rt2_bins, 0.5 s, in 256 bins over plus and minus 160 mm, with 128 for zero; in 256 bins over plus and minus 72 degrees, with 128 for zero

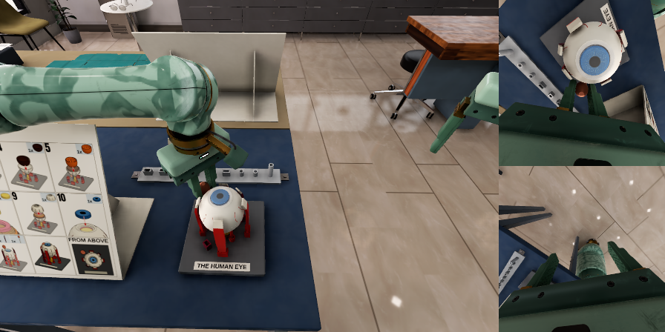R 455 -352 220, 1 -1 -100, -56 -83 0, 93. L 455 99 122, 0 1 -100, -70 71 1, 22. Base. Camera 180 2 489, 67 2 -74, 3 -100 0

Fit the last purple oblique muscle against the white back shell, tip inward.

0 128 128 128 128 128 128 39 128 128 128 129 128 128 178 128 128 128
